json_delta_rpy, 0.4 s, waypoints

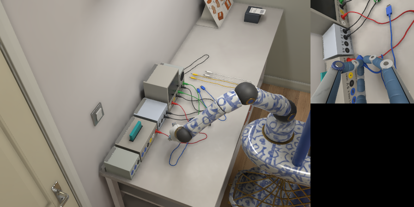R 548 218 930, 43 -53 -73, -47 56 -68, 7, tips 0 -6 142, 14 3 146, -14 3 146. Base. Camera 68 1230 2287, 35 -61 -71, -90 -43 -8

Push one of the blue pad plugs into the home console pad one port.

{"arm": {"position": {"x": 22.5, "y": 86.4, "z": -6.6}, "rotation": {"roll": 0.2, "pitch": -0.6, "yaw": 25.9}, "grip": 0.00, "thumb": {"thumb_x": 0.0, "thumb_y": 1.8, "thumb_z": -0.9}, "index": {"index_x": -13.8, "index_y": -2.8, "index_z": -6.2}, "middle": {"middle_x": 13.8, "middle_y": -2.8, "middle_z": -6.2}}, "base": {"forward": 0.0, "left": 0.1, "turn_left": 0.0}}
